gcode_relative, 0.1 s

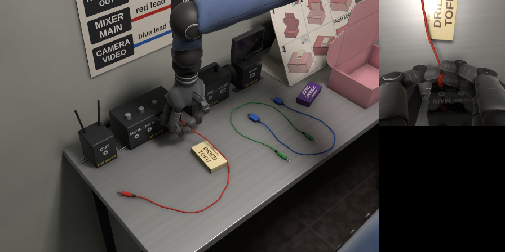R 777 3 41, 3 1 -100, -7 100 1, 2, tips 0 -15 158, 15 6 160, -15 13 160. Base. Camera -38 435 903, 64 -35 -68, -48 -88 0

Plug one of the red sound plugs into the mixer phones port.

G91 G1 X2.4 Y0.5 Z2.8 A-0.1 B-0.5 C0.0 S0.0
